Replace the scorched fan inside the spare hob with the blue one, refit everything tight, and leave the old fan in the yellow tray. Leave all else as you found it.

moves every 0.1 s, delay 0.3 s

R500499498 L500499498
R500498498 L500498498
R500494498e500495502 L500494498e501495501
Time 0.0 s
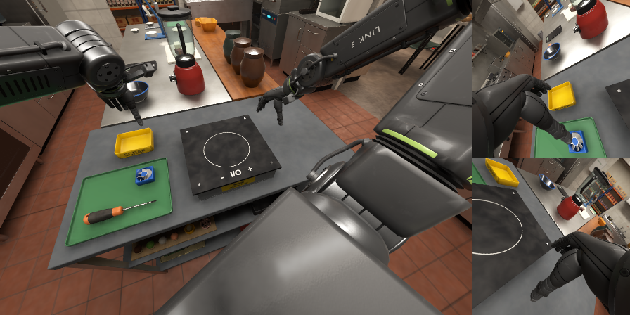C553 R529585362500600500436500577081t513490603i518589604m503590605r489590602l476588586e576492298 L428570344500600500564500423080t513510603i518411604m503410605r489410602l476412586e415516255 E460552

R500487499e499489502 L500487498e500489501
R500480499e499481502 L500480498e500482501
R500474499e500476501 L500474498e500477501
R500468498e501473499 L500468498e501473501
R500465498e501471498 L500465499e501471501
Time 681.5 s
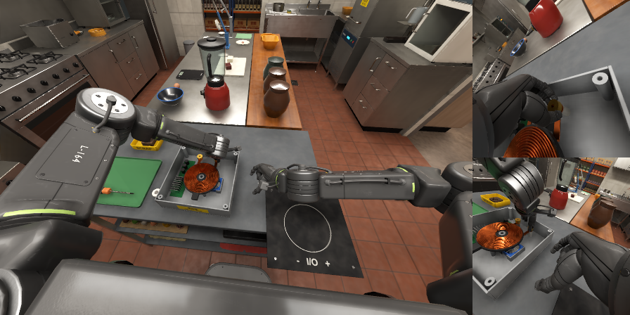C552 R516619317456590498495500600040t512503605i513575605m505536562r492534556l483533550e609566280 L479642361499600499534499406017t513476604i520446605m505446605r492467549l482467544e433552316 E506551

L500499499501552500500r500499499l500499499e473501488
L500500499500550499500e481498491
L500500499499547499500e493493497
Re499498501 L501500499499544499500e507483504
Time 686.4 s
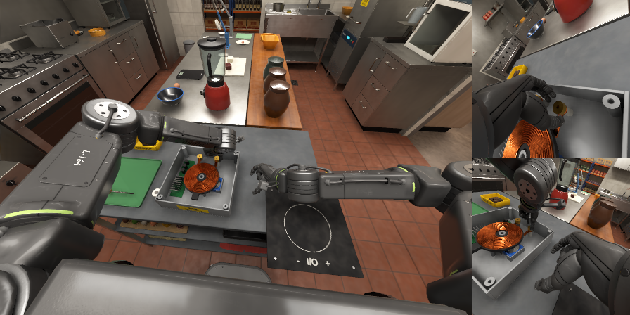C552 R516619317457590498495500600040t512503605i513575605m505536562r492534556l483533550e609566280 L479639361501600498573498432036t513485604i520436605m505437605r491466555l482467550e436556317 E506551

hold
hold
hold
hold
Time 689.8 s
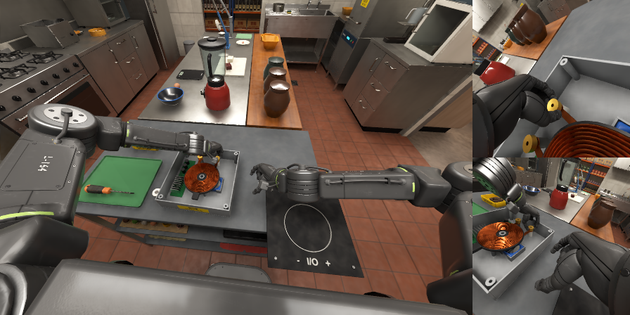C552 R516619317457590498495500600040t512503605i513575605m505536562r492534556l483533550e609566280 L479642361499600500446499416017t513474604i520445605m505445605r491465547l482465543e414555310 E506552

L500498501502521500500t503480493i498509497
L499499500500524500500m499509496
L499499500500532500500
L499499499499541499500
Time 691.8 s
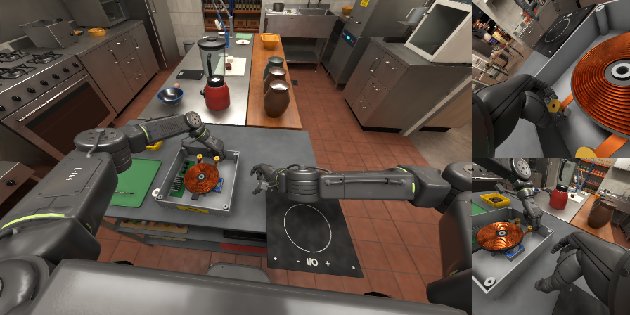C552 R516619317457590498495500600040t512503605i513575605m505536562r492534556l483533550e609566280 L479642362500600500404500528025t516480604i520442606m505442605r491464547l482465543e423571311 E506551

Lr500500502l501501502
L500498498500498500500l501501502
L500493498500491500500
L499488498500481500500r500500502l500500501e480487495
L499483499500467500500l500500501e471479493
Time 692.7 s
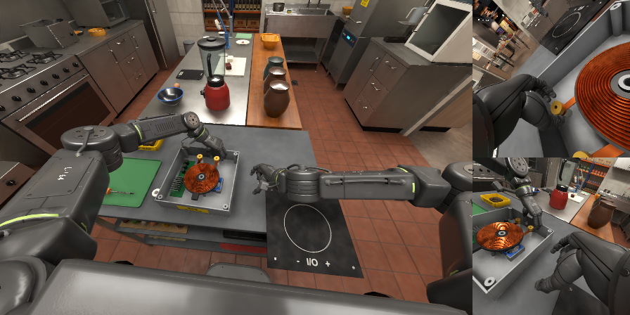C552 R516619317456590498495500600040t512503605i513575605m505536562r492534556l483533550e609566280 L478639362499600500401499511036t513485604i520436606m505436605r492466555l482468549e417568309 E506551

L502495497500461498500e514449508
L501497497500467498500e513465506
L501498496499467498500e498496499
L501499497500460499500
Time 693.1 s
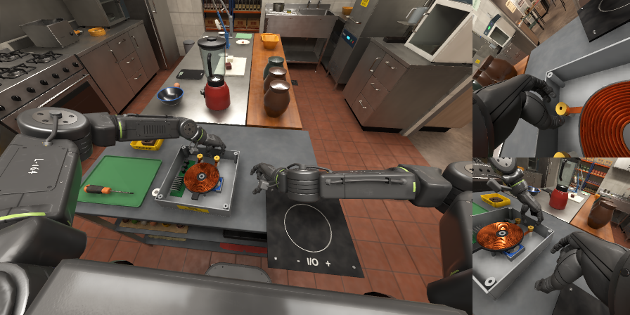C552 R516619317457590498495500600040t512503605i513575605m505536562r492534556l483533550e609566280 L478635362498600500410498456036t513485604i520436606m505436605r492466555l482468550e411554308 E506552

L499498500501451499500
L499497503503445500500
L499497503503442499500e512525505
L500500502503442500500
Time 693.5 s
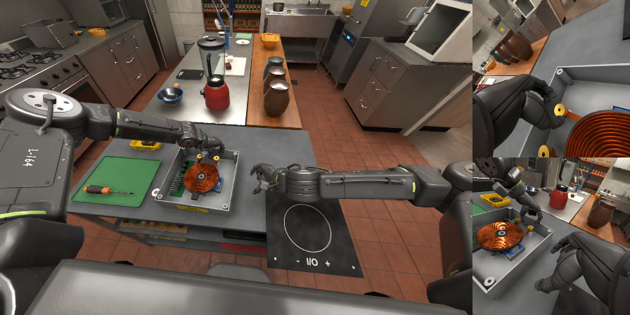C552 R516619317456590498495500600040t512503605i513575605m505536562r492534556l483533550e609566280 L478635360499600498433498426036t513485604i520436606m505436605r492466555l482468550e412549309 E506551

L501505500502443500500e533515514
L500510500501443500500e540511516
L500514499501447500500e549505518
L500517498500454501500e548500516
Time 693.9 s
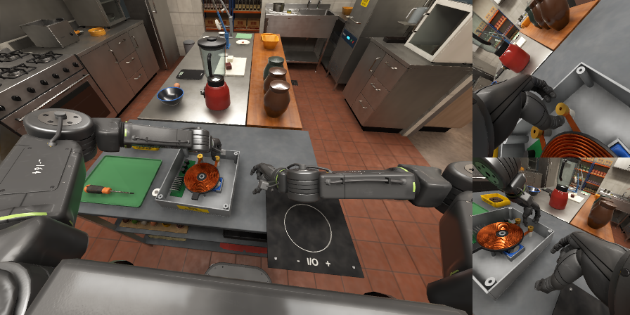C552 R516619317457590498495500600040t512503605i513575605m505536562r492534556l483533550e609566280 L479635361500600499487499401036t513485604i520436606m505436605r492466555l482468550e413558309 E506552

L500515498500466501500e540497512
L500510498500479501500e529498508
hold
L499501499
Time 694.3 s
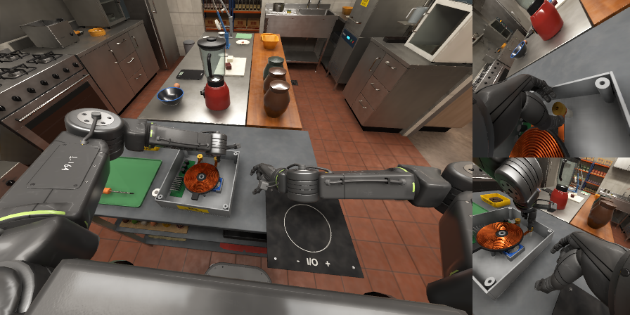C552 R516619317457590498495500600040t512503605i513575605m505536562r492534556l483533550e609566280 L478639361501600500544499410036t513485604i520436606m505436605r492466555l482468550e426561314 E506551

hold
hold
hold
Lt500495500i500505500m500504500
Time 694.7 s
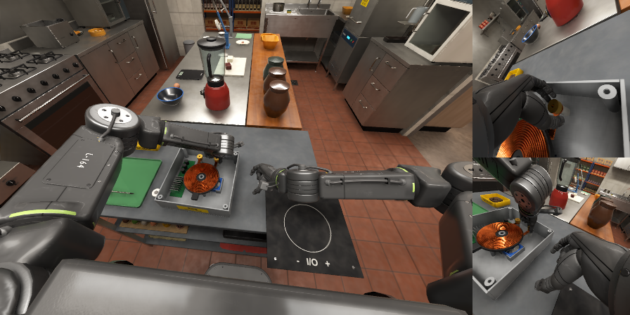C552 R516619317456590498495500600040t512503605i513575605m505536562r492534556l483533550e609566280 L478642361500600500560500420036t513485604i520436606m505436605r492466555l482468550e432560316 E506551

Lt500490500i500511500m500510500
Lt500497500i500502500m500501500
Lt500491498i499505499m500504499r500500499l500499499
Lt500498500i500504500m500503500r500500501l500499500
Lt500497500
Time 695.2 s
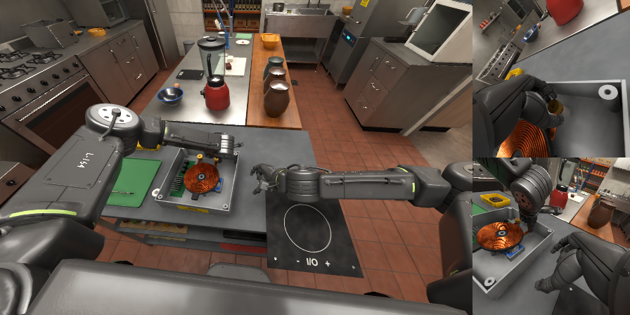C552 R516619317457590498495500600040t512503605i513575605m505536562r492534556l483533550e609566280 L478642361500600500560500420028t513481605i520441606m505440605r492466555l482468550e432560316 E506551

Lt500503501i500499500m500504501l500500501
Lt500496499i499503499m500501499
Lt501487497i498507498m500504498r500500498l500500499
Lt501483495i499510498m500507497l501500498
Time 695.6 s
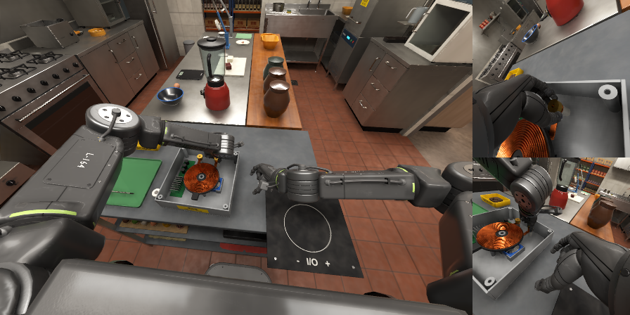C552 R516619317457590498495500600040t512503605i513575605m505536562r492534556l483533550e609566280 L478642361500600500560500420020t513478604i521445606m505444605r492466556l482467550e432560316 E506552

Lt501486496i499508498r500500497
Lt501485495i499510497m500508497l501500498
Lt501485495r500500498l500500498
Lt501484495r500500498
Lr500500498l500500498
Lt501483495i498510497r500500498
Lm500508497r500500498l500499498
L500499499500503500500t501482494r500500498
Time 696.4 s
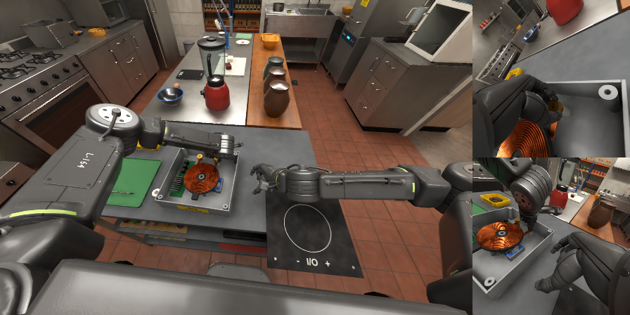C552 R516619317457590498495500600040t512503605i513575605m505536562r492534556l483533550e609566280 L478642361500600500560500420017t513476604i520446605m505445605r492466551l482467546e432560316 E506551

L500499499500510500500i498511497m499509497r500500498l500499498e497493500
L499499499500519500500t501481494r500499498
L499499499500529500500i498511496
L499499499500536500500t501479493i499512496l500499499e478489495
L499500499500540500500t501479492m500509496r500499499
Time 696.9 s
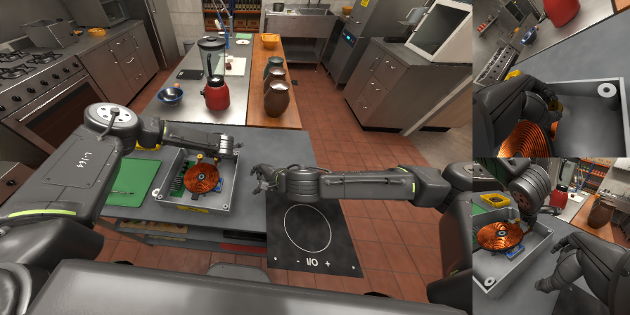C552 R516619317457590498495500600040t512503605i513575605m505536562r492534556l483533550e609566280 L479642361500600500555500417017t513476604i520446606m505446605r492466549l482466544e432559316 E506551

L499500498500541500500e468501489
L499499499500542500500
L499499499500542500500
L499499499500542499500e475500489
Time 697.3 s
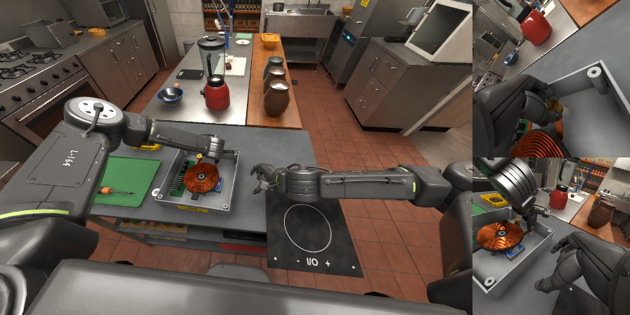C552 R516619317456590498495500600040t512503605i513575605m505536562r492534556l483533550e609566280 L478642362500600500520500402016t513476604i521447605m504446605r492465547l482465543e426555315 E506552

L500499499500541499500
L500500500500536499500e487499494
L500500500500528500500t498481493i497514495r499499500e492499496
L501500500500518500500
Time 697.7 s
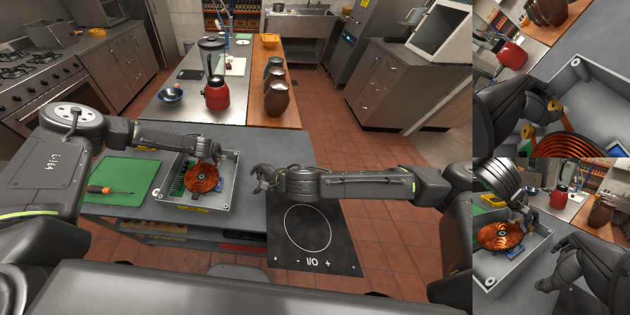C552 R516619317457590498495500600040t512503605i513575605m505536562r492534556l483533550e609566280 L478642362499600500474500403016t515475604i521446606m504446605r492465547l482465543e417556311 E506551

hold
hold
hold
hold
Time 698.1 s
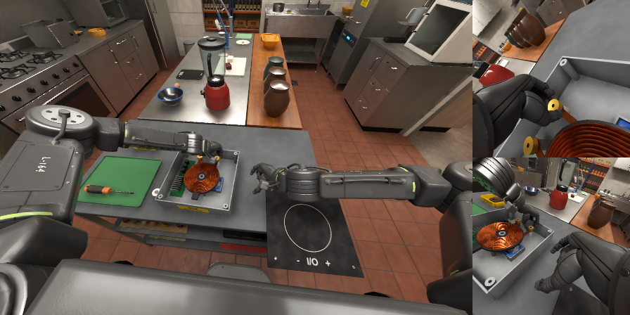C552 R516619317457590498495500600040t512503605i513575605m505536562r492534556l483533550e609566280 L478642362500600501447501415016t515475604i521446606m504447605r491464547l482465543e413556309 E506551

hold
L500500499499506500500t497480493m501508496e503499502
L500500499499512500500e503497502
L500500499498521501500e505491503
L500500498499526501500e512483507
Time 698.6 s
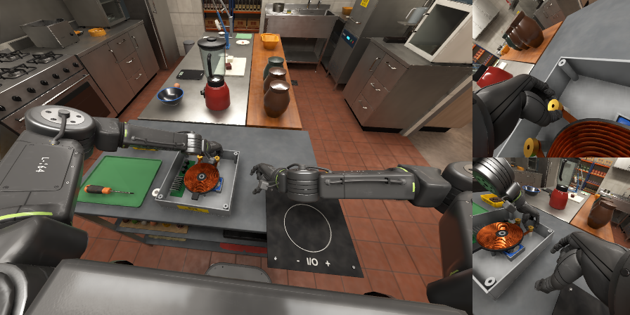C552 R516619317457590498495500600040t512503605i513575605m505536562r492534556l483533550e609566280 L478642362500600501446501416016t515475604i521446606m504447605r491464547l482465543e412556309 E506551

L500499499500528500500e510492506
L500499500501528500500
L500499500501529500500
L500499499500531499500
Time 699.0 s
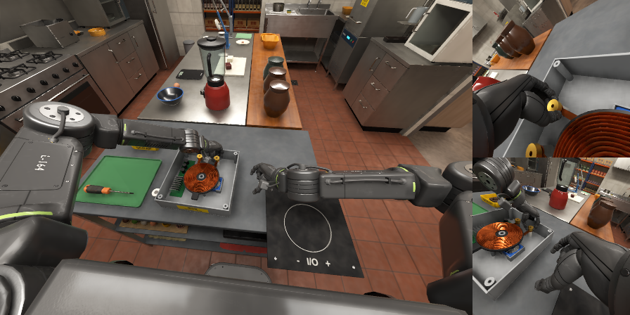C552 R516619317457590498495500600040t512503605i513575605m505536562r492534556l483533550e609566280 L478642361500600499431499428016t513475604i521447605m505445605r491464547l482465543e413553309 E506552

L500499499500532499500
L500499499500533498500
L500499498500533499500
L500499498500533499500t494478492m500507498
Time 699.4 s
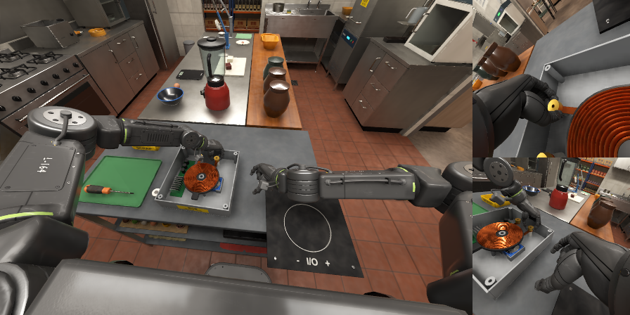C552 R516619317457590498495500600040t512503605i513575605m505536562r492534556l483533550e609566280 L478642362499600500412499452017t515476604i521447605m505447605r491464547l482465543e412558309 E506552

L500499498500533499500
L500499496500533499500e525511510
L500499496500530500500t498479492m500504498e526508509
L500499496500526500500t498480493e526506510
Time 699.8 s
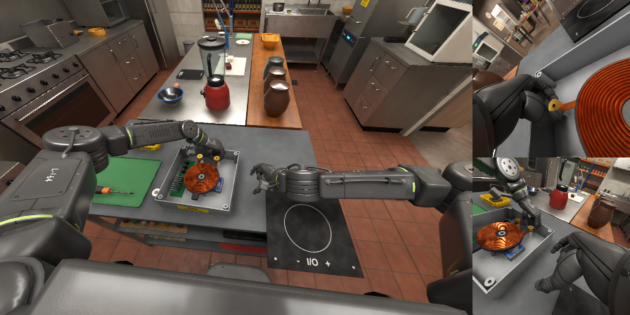C552 R516619317457590498495500600040t512503605i513575605m505536562r492534556l483533550e609566280 L478642362500600500401500485016t513476604i521446606m505448604r491464547l482465543e413568307 E506552

L500499496500519500500
L500499498500499500500
L500499498
hold
